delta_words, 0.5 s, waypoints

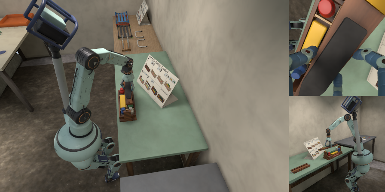R -130 966 1013, 1 100 -1, 99 -1 13, 63, tips 0 -45 147, 31 20 146, -30 20 146. Base. Camera 1139, 0 73 69, 100 1 0

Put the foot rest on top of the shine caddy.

R left 19 down 4 near 50 tipnear 1 ccw 1 tipright 1 close 15t500511499i497492499m498494500 B500500500
